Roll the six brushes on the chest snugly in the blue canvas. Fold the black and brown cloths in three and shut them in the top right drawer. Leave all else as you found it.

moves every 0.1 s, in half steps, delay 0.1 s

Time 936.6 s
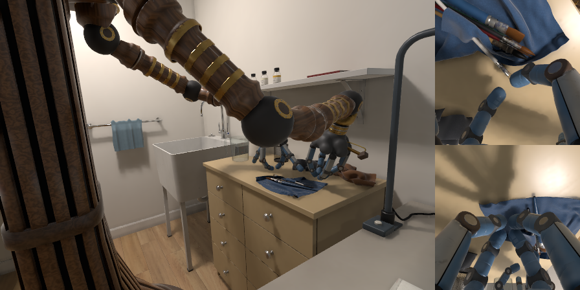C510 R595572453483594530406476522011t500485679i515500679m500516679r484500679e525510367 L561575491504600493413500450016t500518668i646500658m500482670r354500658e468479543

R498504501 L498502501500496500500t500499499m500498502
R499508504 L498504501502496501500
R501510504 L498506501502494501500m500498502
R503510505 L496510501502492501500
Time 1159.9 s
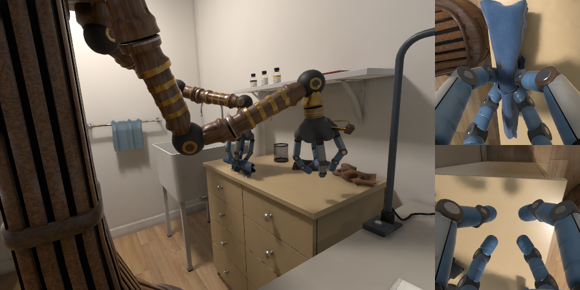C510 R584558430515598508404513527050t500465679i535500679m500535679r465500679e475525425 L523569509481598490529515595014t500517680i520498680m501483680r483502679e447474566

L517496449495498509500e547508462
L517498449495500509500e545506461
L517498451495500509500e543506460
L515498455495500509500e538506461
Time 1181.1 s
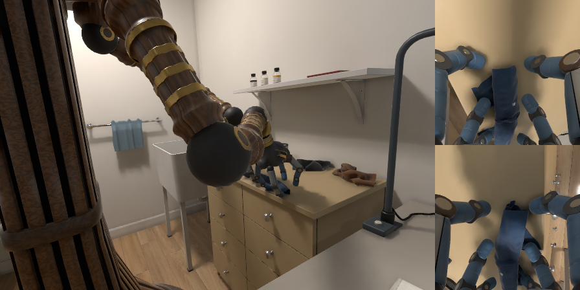C510 R558578449534593514413525543082t500454679i553502679m498556680r454500679e501520341 L543578491535593512536475590082t500546679i552497679m497444680r454500679e461469557

R512518493495500503500i506498504m508501503 L505520512501500504500i509502504m509498502
R512516493496500501500i506497504m509499502 L504520514501502502500i508503503m509500501
R514516494496500501500i505496503m509496501 L504520516503502503500i506504503m509502501
R514518494496498501500i504495502m509494500 L504518516503500503500i505505503m509505500
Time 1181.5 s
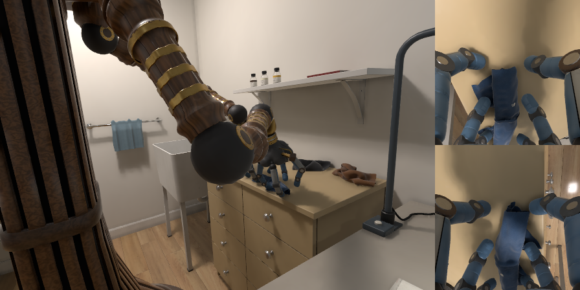C510 R559578449528595513412521543083t500454679i551504681m498557682r454500679e502520344 L543578492529595510537479591083t500546679i552495681m499443682r454500679e462467557

R514516494496498499500i503494501m508492499 L506518516504500501500i505506502m509507499
R512514493497500497500i503494501m507493499 L506516516504502499500i504507502m508507499e505496497
R510514495497500497500i503494501m505494499 L504516514502502499500i504508502m505506499
Ri503495501m503495499 L501514511i504508501m503505499
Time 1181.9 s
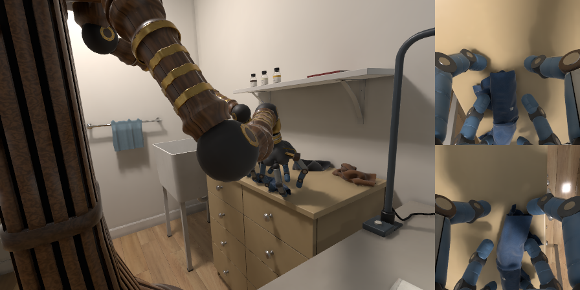C510 R561578448525596510412519543074t500454679i549501680m504548680r454500679e504519345 L544578493525596509538481591075t500546679i549498681m505451680r454500679e463466557

Ri503496501m502497499 Li504507501m502504499
Ri502496501m501498499 Li504506501m501503499
R503508497m500499499 Lm500502499
Ri503497501m499500500
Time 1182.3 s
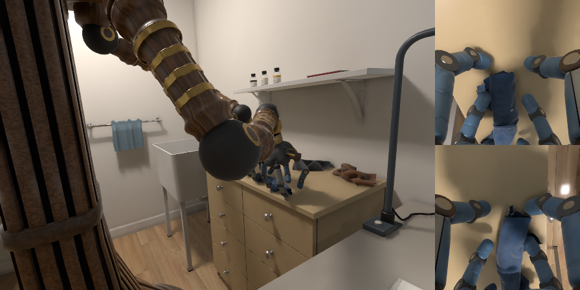C510 R561579448525596509412519542070t500454679i547499680m505544679r454500679e505519345 L544579494525596509538481591071t500546679i547502680m506455679r454500679e463466557

Rm498501500 Li505503501m499500500
Ri504498501m498502500 Li505502501m498500500
Rm497502500 Lm497499500
Rm496503501 Li505501502m496498501
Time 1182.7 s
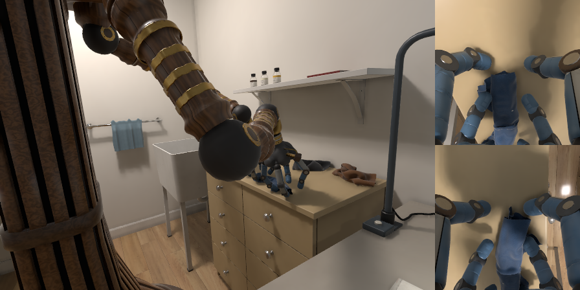C510 R561579448526596509412520542070t500454679i546499679m504544678r454500679e504519345 L544579494525596510538481591070t500546679i546502679m505456678r454500679e463466557

Rm496503501 Lm496498501
R500504500i504499501m496503501 L499506502i505500502m495497501
R498502501m497503501 L499502502
R498498501m498503501 L498500499m497497501
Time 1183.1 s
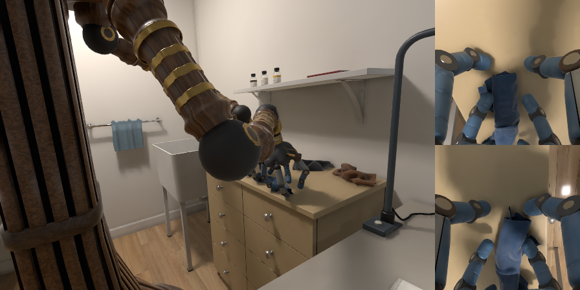C510 R561579448526596509412520542071t500454679i546499679m500545678r454500679e504519345 L544579494526596510538481590070t500546679i546502679m500456679r454500679e463466557

R496494501 L496496499i504500502
R494490498i503500501 L494492498
R494492498i500501500m501500500 L494494498i503499501m501500500
Ri497502499 Li499499500
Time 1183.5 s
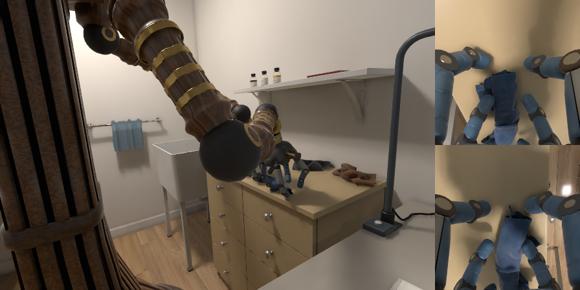C510 R561578448527596510412520542073t500454679i549498680m498547679r454500679e504519344 L544578494526596510538480590073t500546679i549502681m498453679r454500679e463466558

Rm501499500 L498498499500500500500i497499499m502501500
Li496499499
Li497499499
R496496499t500505500i496500500m501495500r504500500 L496498499t500495500i493499499m500505500r504500500
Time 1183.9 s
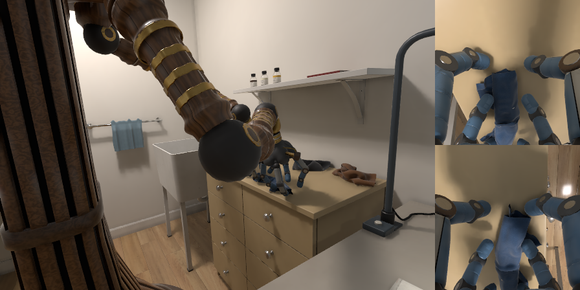C510 R561578448527596510412520542073t500454679i546500679m499546679r454500679e504519344 L544578494526596510538480590072t500546679i547500680m500454679r454500679e463465557

R494490500t500511500i490500500m501490500r510500500 L494490498t500490500i488500499m500511500r510500500
R491484502499500502500t500513500i488500500m500487500r512500500 L493484496499500502500t500488500i487500500m500513500r512500500
R491480504499500504500t500513500i488500500m500487500r512500500 L493480494t500487500i487500500m500513500r512500500
R491478504499500504500t500513500i488500500m500487500r512500500 L494480492499500504500t500487500i487500500m500514500r513500500
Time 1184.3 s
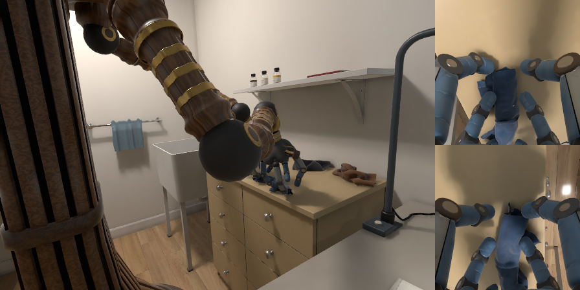C510 R560576448526596510411520542051t500466679i537500679m500536679r463500679e505519344 L543576493526596510538481590050t500535679i535500679m500465680r464500679e463464558

R491480504498500506500t500513500i488500500m500486500r512500500 L494480492498500506500t500487500i487500500m500514500r513500500
R493480504498498508500t500511500i487500500m500486500r513500500 L494478492498500508500t500488499i487500499m500513499r513500499
R493478504498498508500t500506499i488500499m500493499r511500499 L495478494498500508500t500494499i493500499m500508498r506500499
R492478506496500507500t500504499i494500499m500494498r506500499 L495478494496500507500t500496500i495500499m500505499r506500500
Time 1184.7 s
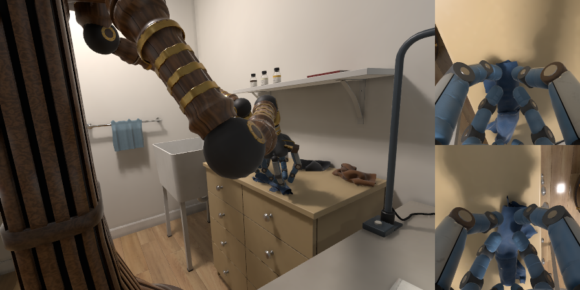C510 R558571449521597508410516541020t500481680i523500680m500521680r477500679e507518346 L542571491521597508539484591019t500519679i520500679m500480680r478500679e464461558

R492480506496500507500t500503499m500495498 L497480495496500507500t500499500i497500499m500503499r503500499
R497482503498500508500t500505498i495500497m500492497r505500497 L499482498498500508500t500496498i493500497m500507497r507500497
R501484502498500508500t500499500i499500500m501500500r501500500 L500484500498500508500t500499500i500501500m500501500r501500500
R503488503498500508500t500498501i499500501m500502501r501500501 L503486503498500508500t500500501i501500501m500499501r501500501
